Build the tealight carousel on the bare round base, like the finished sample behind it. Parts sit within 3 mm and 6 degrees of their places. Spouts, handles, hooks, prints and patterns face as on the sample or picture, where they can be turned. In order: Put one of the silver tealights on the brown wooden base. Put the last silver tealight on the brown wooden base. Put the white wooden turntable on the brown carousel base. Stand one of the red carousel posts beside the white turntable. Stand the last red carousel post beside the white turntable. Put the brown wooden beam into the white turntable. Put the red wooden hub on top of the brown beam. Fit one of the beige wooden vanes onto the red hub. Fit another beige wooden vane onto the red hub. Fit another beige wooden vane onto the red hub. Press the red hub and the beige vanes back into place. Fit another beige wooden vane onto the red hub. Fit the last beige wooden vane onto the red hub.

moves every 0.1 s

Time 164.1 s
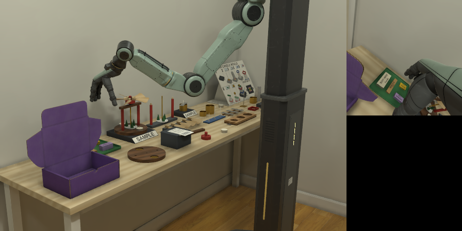C516 R423613714500600500420500560115t519487648i527625649m505626650r484626645e522596722

hold
R500498500
R500496500
R500494500
R500493500
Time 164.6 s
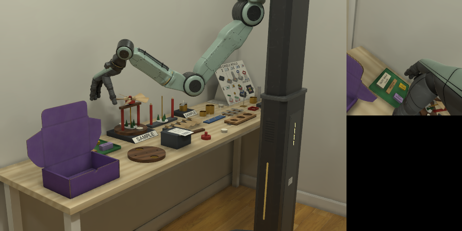C516 R423611714500600500420500560115t519487648i527625649m505626650r484626645e522595722

R500495500
hold
hold
B500500499
B497500495
B491500486
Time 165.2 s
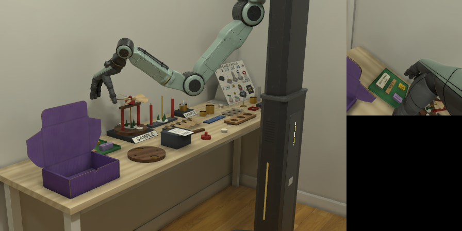C516 R423610715500600500420500561115t519487648i527625649m505626650r484626645e522595722

R501499500 B485500476
R502498501 B480501467
B476501460
B472501454
B468502448
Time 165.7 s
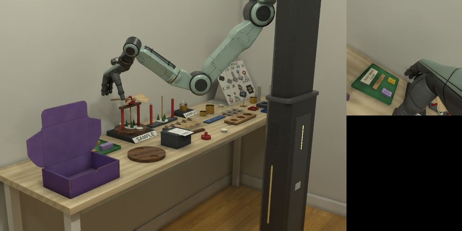C516 R433610734500600500431500572115t519487648i527625649m505626650r484626645e530595725

R501500500 B465502442
B463502440
B461502438
R500500500 B461502437
B462502438
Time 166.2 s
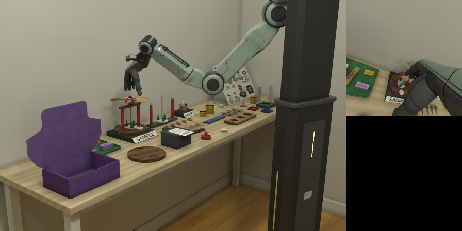C516 R455610759500600500450500587115t519487648i527625649m505626650r484626645e546595727

B463502439
B465502443
B468502448
B472502454
R499500500 B476501462
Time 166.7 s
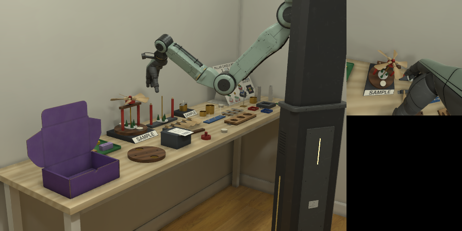C516 R477610776500600500469500595115t519487648i527625649m505626650r484626645e561595726

B481501471
B486501478
R499501500 B492501485
R499501499 B497501493
B500501489
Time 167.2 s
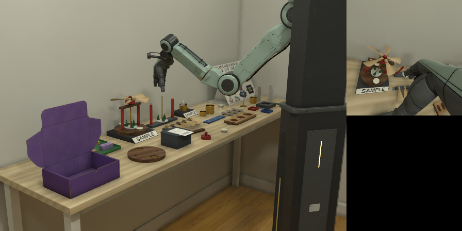C516 R484610780500600500475500597115t519487648i527625649m505626650r484626645e566595725

B500501475
R501500502 B500501462
B500501459
B500501464
B500501477
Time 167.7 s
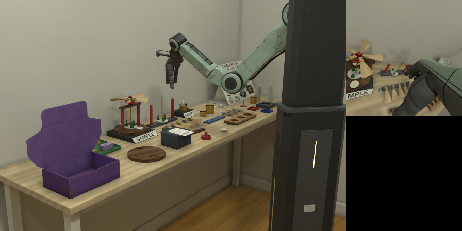C516 R499610799500600500488500599115t519487648i527625649m505626650r484626645e572595733

hold
R498500498
hold
hold
hold
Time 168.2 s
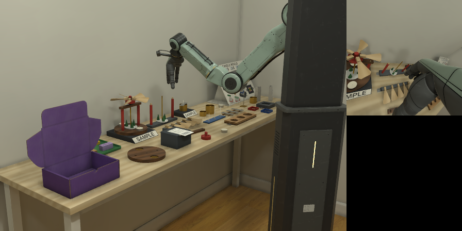C516 R499610799500600500488500599115t519487648i527625649m505626650r484626645e572595734

B500500500
Ri499500500m500496500
Ri497500500m500472496r500482501
Ri494500500m501440475r500449490
Ri494500499m502438453r502426457
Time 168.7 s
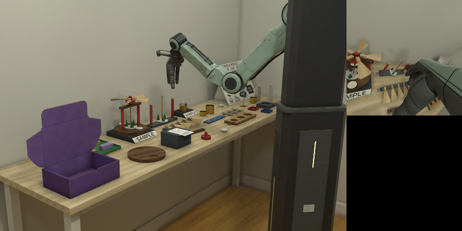C516 R499610799500600500488500599095t519487648i523625649m506579636r484589642e572595734

Rm502460449r503444438
Rm502485469r503475447
Ri499504499r501497474
Rm500498493
Rt500501500i499500500m500499495
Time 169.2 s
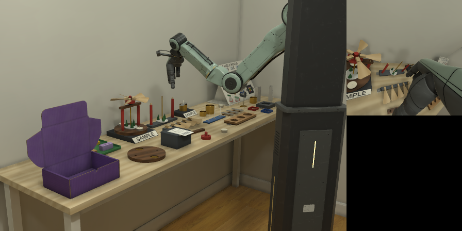C516 R499610799500600500488500599082t520487648i520624649m508553592r487548580e572595734

R502497501t500504501i500493501r500500499
R505495501t500507501i500489501
R515500504500499500500t500510501i500489500
R525509508500498500500t500511500i500490500
R533518511500497500500t500511500i500490500
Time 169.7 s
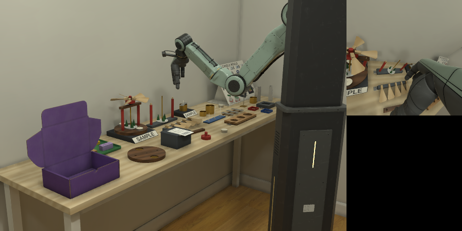C516 R507612802500600500486500599061t520500649i520608650m508552590r487548580e577598734

R539525512500495500500t500510500i500490500
R541530512500494500500t500511500i500490500
R541531512500494500500t500511500i500489500
R541531512500493500500t500511500i500495500
R541532513500493500500t500509500i500495500
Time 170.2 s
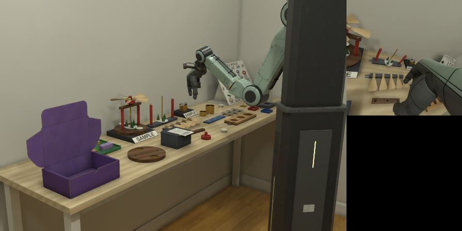C516 R530629809500600500473500596038t520516649i520594650m508552590r487548580e597610730

R541532513500494500500t500501500i500497500m500500499
R540531512500494500500i500499500
R540531512500494500500t500501500i500499500
R540531512500494500500i500497500
R541532512500494500500t500509499i500491499m500500498r500501498
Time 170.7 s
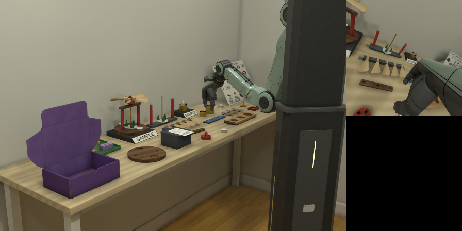C516 R552646816500600499462500592033t520519649i520591650m508552589r487548580e614616724

R541532513501494500500t500501500i499500500m500500501r500501500
R539531513501494500500t500501500m500500501r500500501
R538532511500494500500
R532531509500495500500
R524527508
